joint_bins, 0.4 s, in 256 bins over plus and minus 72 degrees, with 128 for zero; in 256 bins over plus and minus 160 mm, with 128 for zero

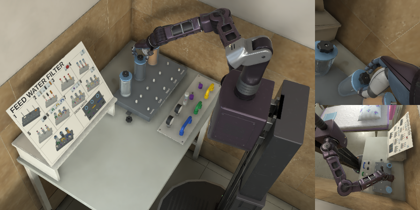R joints 74 69 -100 89 50 -39 57, 528 -389 173, 0 0 -100, 97 -23 0, 47, tips 12 10 104, 20 69 105, 5 69 105, -9 34 54, -19 34 49. Torso joints 782. Base. Camera 128 798 1475, 14 -58 -80, -94 -32 7

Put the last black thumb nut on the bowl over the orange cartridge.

132 136 130 145 129 122 123 148 128 128 128 128 128 128 128 128 128 128 128 129 128 128 129 128 128 128 128
